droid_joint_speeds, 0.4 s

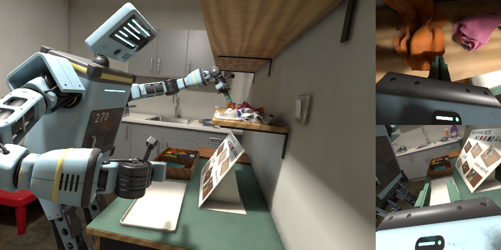R joints 50 64 -48 98 -30 68 -94, 407 -229 1020, -9 98 -17, 100 9 1, 39. L joints 120 53 -81 58 -85 80 -16, 640 466 1236, 53 -19 -83, -37 -93 -2, 2. Torso joints 486. Base. Camera 613 -847 1259, -17 97 -15, 98 18 9

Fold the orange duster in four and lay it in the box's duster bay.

[0.00, 0.00, 0.00, 0.00, 0.00, 0.00, 0.00, 0.65, 0.10, 0.02, -0.01, -0.01, -0.02, 0.18, 0.09, 0.95, 0.000, 0.000, 0.000, 0.000]
